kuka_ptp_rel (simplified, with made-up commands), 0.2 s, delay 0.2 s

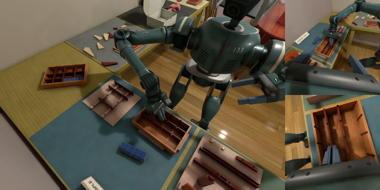R joints 90 53 -95 111 -81 59 -25, 446 -123 33, 9 46 -88, 99 -17 1, 4. L joints 54 50 -15 136 -79 77 -15, 344 101 257, 29 -82 -50, -94 -15 -29, 110. Torso joints 267. Base. Camera 809 -58 655, -55 -27 -79, -48 88 3

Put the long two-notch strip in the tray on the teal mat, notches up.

R: PTP_REL {A1 -0.05, A2 0.30, A3 0.02, A4 0.26, A5 -0.15, A6 -0.18, A7 -0.18}
R: GRIP(14.0)
L: PTP_REL {A1 0.06, A2 -0.02, A3 -0.02, A4 0.02, A5 0.00, A6 0.01, A7 0.06}
